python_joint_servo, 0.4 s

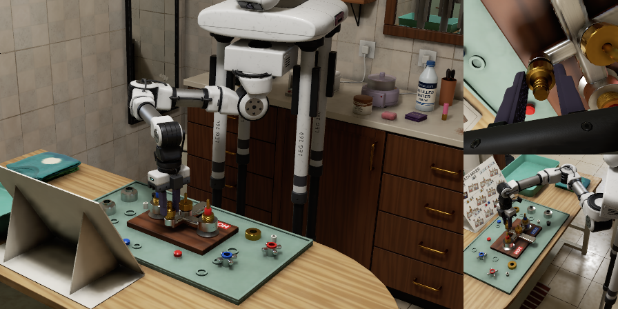R joints 60 96 -90 104 -83 89 164, 731 -67 100, 0 1 -100, -86 50 1, 30. Torso joints 607. Base. Camera 2271 661 935, -88 -31 -36, -35 94 3
arm.servo_j([1.054, 1.679, -1.562, 1.819, -1.456, 1.547, 2.863])
arm.gripper.move(0.030)
torso.move(0.607)
base.move(0.000, 0.000, 0.000)

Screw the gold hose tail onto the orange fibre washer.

arm.servo_j([1.055, 1.677, -1.561, 1.819, -1.454, 1.546, 2.861])
arm.gripper.move(0.041)
